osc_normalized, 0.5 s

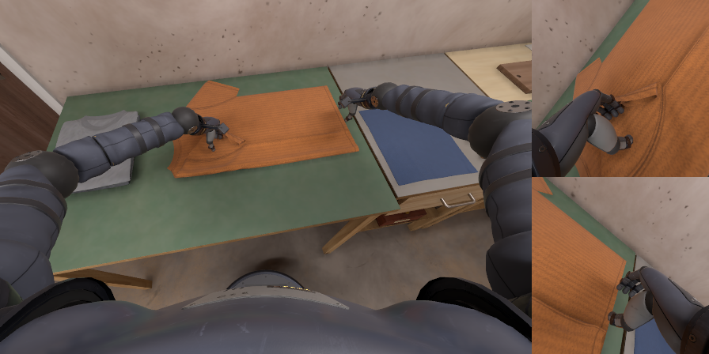R 741 -298 893, 13 2 -99, 98 17 14, 45, tips 15 17 124, 21 77 125, 4 77 125, -12 77 122, -28 79 109. L 634 185 849, -6 1 -100, -98 21 6, 46, tips 15 -16 124, 21 -77 125, 4 -77 125, -12 -77 121, -28 -80 109. Base. Head 0 60. Camera 117 0 1492, 50 0 -87, 0 -100 0

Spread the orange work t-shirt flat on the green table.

[0.000, 0.000, 0.000, 0.000, 0.000, 0.000, 0.05, 0.000, 0.000, 0.000, 0.000, 0.000, 0.000, 0.000, 0.000, 0.000, 0.000, 0.000, 0.000, 0.000, 0.000, 0.000, 0.183, -0.013, 0.000, 0.000, -0.010, -0.001, 0.05, 0.000, 0.000, 0.000, 0.000, 0.000, 0.000, 0.000, 0.000, 0.000, 0.000, 0.000, 0.000, 0.000, 0.000, 0.000, 0.000, 0.000, 0.000, 0.000, 0.000]
